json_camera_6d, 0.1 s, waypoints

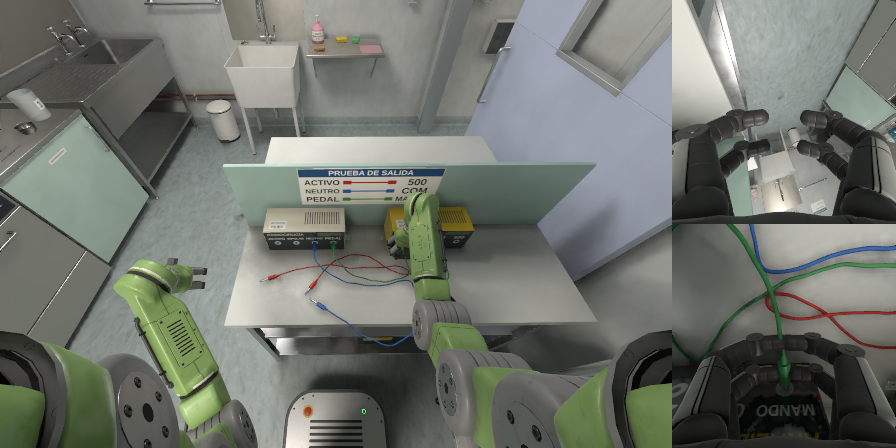R 233 106 892, 0 60 80, -100 1 0, 0, tips 19 -4 128, 18 5 129, -18 11 128, -18 -11 128. L -429 144 709, -31 13 94, -95 -13 -30, 30, tips 19 23 131, 18 -23 131, -18 -23 131, -18 23 131. Base. Head 0 52. Camera 807, 0 -61 -79
{"right": {"position": [0.233, 0.106, 0.892], "rotation": [0.007, 0.799, -0.601, -1.000, 0.006, -0.003], "gripper": 0.000, "thumb": [0.019, -0.004, 0.128], "index": [0.018, 0.005, 0.129], "middle": [-0.018, 0.011, 0.128], "ring": [-0.018, -0.011, 0.128]}, "left": {"position": [-0.429, 0.144, 0.709], "rotation": [-0.081, 0.984, -0.160, -0.947, -0.126, -0.297], "gripper": 0.030, "thumb": [0.019, 0.023, 0.131], "index": [0.018, -0.023, 0.131], "middle": [-0.018, -0.023, 0.131], "ring": [-0.018, 0.023, 0.131]}, "base": [0.000, 0.000, 0.000], "head": [-0.001, 0.909]}

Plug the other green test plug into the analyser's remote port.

{"right": {"position": [0.233, 0.098, 0.898], "rotation": [0.016, 0.792, -0.610, -1.000, 0.013, -0.009], "gripper": 0.000, "thumb": [0.019, 0.015, 0.111], "index": [0.018, -0.026, 0.099], "middle": [-0.018, -0.021, 0.100], "ring": [-0.018, 0.021, 0.101]}, "left": {"position": [-0.429, 0.144, 0.710], "rotation": [-0.081, 0.984, -0.160, -0.947, -0.127, -0.297], "gripper": 0.030, "thumb": [0.019, 0.023, 0.130], "index": [0.018, -0.023, 0.131], "middle": [-0.018, -0.023, 0.130], "ring": [-0.018, 0.023, 0.130]}, "base": [0.000, 0.000, 0.000], "head": [-0.005, 0.908]}
